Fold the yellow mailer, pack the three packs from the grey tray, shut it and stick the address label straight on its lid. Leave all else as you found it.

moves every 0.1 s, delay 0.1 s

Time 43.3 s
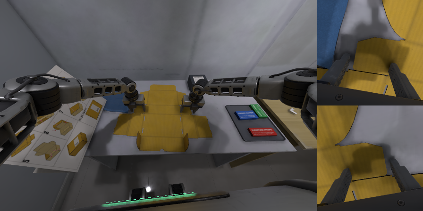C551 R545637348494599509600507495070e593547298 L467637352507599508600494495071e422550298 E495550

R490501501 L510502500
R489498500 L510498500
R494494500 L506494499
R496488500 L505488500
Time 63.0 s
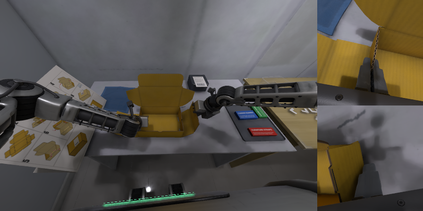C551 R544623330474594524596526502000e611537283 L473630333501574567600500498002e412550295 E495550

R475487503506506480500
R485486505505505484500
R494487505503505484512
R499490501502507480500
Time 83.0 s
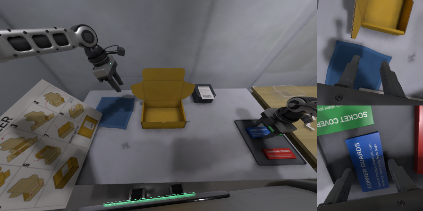C551 R633634310500600500505500400063e626535252 L455585345525597501500501400038e398522288 E495550

hold
R500501500
hold
R499497500501498500500
R496476501501488500500
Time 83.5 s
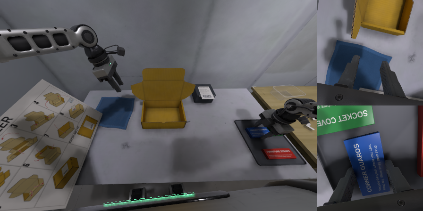C551 R633635310500600500505500400053e625535254 L455585345525597501500501400038e398522288 E495550

R488456504500477500500
R469461508500472500500
R451478513500471500500
R442488516499471500500
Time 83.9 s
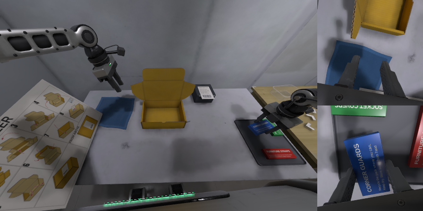C551 R626622312500600501533501406053e627533248 L455585345525597501500501400038e398522288 E495550

R439491517499472500500
R438492516500472500500
R438492516500472501500
R439493516500472501500e486497538
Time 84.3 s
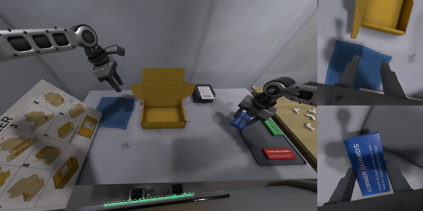C551 R600617319501600500570500428053e625533258 L455585345525597501500501400038e398522288 E495550

R439493517500473500500e481495542
R439492516500473500500e477495543
R439492516500472500500
R439493516500472501500
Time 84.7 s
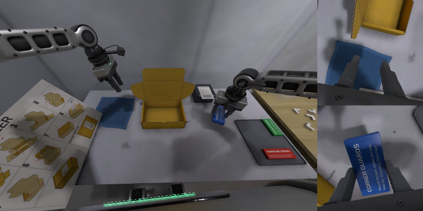C551 R573614327500600500593500463053e617532276 L455585345525597501500501400038e398522288 E495550

R439494515500475501500
R438496511500483500500
R437498508500492500500
R437501507e453502532
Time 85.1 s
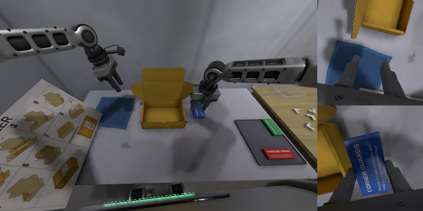C551 R547612333500600500600500498053e601532294 L455585345525597501500501400038e398522288 E495550

R437502506e451502528 Le500500500
R437502505
R437502504
R437503505
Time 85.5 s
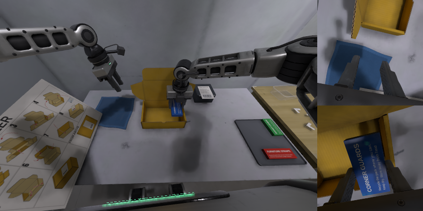C551 R519612336500600500600500500053e580533306 L455585345525597501500501400038e398522288 E495550

R441502505
R463501502
hold
R501500501
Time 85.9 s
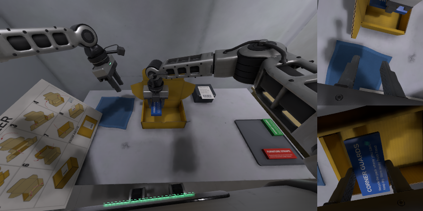C551 R496613338500600499600500500053e559536311 L455585345525597501500501400038e398522288 E495550

hold
R500503500
R501519500
R501537500
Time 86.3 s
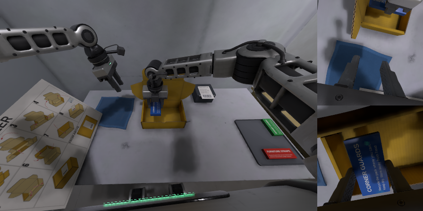C551 R496613338500600500600500500053e559537311 L455585345525597501500501400038e398522288 E495550

R501545500
R500542501
R500530500
R500517500
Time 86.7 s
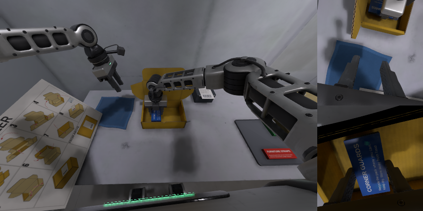C551 R496631338500600500600500500053e555547310 L455585345525597501500501400038e398522288 E495550

R500507500
hold
hold
R500502500500500501516
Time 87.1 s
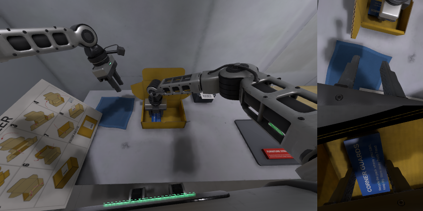C551 R496635339500600500600500500053e554549309 L455585345525597501500501400038e398522288 E495550

hold
hold
hold
R500485498
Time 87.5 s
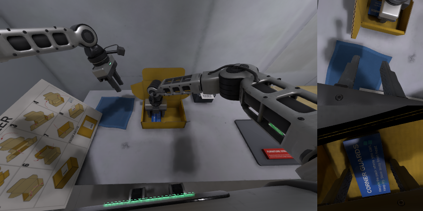C551 R496636338500600500600500500069e554550309 L455585345525597501500501400038e398522288 E495550

R500460495
R507446493500503500500
R518449492500508499500e527465502
R533464492500515499500
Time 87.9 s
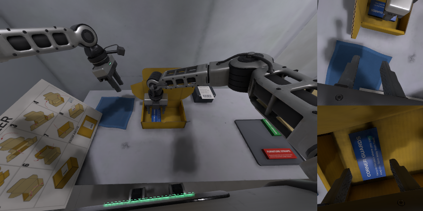C551 R497621337499600500600501498069e560541311 L455585345526597501500501400038e398522288 E495550

R549482493499523500500
R560495494499529500500
R563499494499531500500
R563499494500530500500
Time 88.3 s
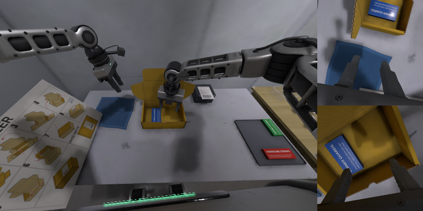C551 R516612333500600500594500467069e579533307 L455585345525597501500500400038e398522288 E495550

R562499494500530500500
R562500494499530500500e545495469
R563501494499530499500
R560501494500530499503
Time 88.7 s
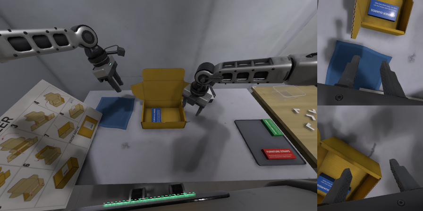C551 R543612330499600500570501428069e601532294 L455585345525597501500501400038e398522288 E495550

R556504494500530500500
R553506495499530500500
R552507496499531499500
R550507496500531499500
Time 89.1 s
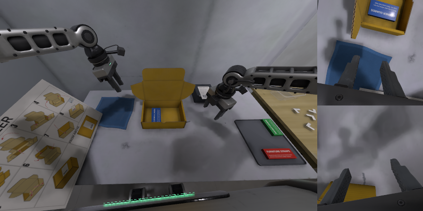C551 R569613328499600500530500405072e615532278 L455585345526597501500501400038e398522288 E495550

R550508495500531500500
R551508495500531500500
R551508495500531500500
R550508495500531499500
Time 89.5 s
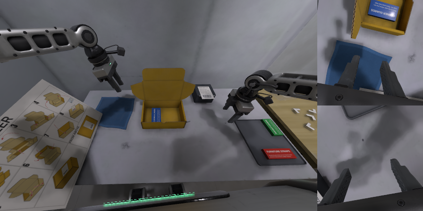C551 R591616325500600500483500401072e622533266 L455585345525597501500501400038e398522288 E495550

R550508495500530499500
R550507496500530500500
R551507496500531500500
R551508496500531499500
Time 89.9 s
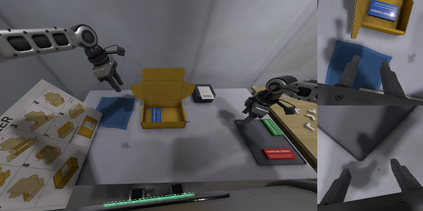C551 R613620323500600500440500420072e624534258 L455585345525597501500501400038e398522288 E495550

R551508495500531499500
R550508495501531500500e500500502
R550508495500531500500e498500507
R550507496500530499503
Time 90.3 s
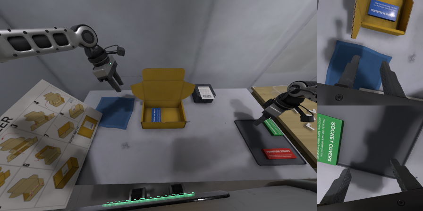C551 R635624320500600500410500456072e625535257 L455585345525597501500501400038e398522288 E495550

R550507496500530499500
R539506496500524499500
R519503498500511499500
hold
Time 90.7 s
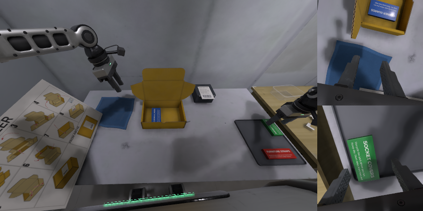C551 R655626318500600500400500498075e622537263 L455585345525597501500501400038e398522288 E495550

R500499500501500500500
hold
hold
hold
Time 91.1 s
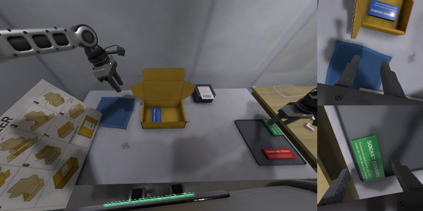C551 R656626318500600500400500500075e622538263 L455585345525597501500501400038e398522288 E495550

R500515500499499500487
R500528499499499500483
R500524500500499500500
R500510500501499500480
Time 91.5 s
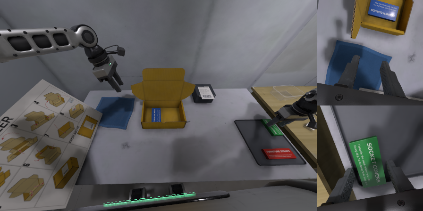C551 R656632318500600499400500499058e621541267 L455585345525597501500501400038e398522288 E495550

R500502500
R500501500500500500500
hold
R500499500500498500500
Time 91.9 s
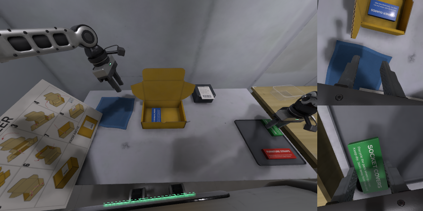C551 R656635318500600500400500498048e620543268 L455585345525597501500501400038e398522288 E495550

R500489500500487500500
R500477500500474500500
R497472500500468500500
R493475501500467500500
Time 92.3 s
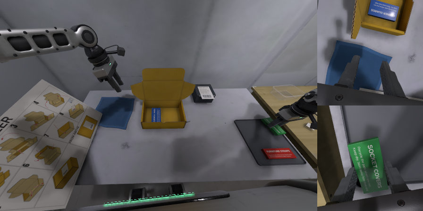C551 R656630318500600500402500478048e622540265 L455585345525597501500501400038e398522288 E495550

R481481503500468500500
R470486504500468500500
R461490505500468500500
R455494506500468501500
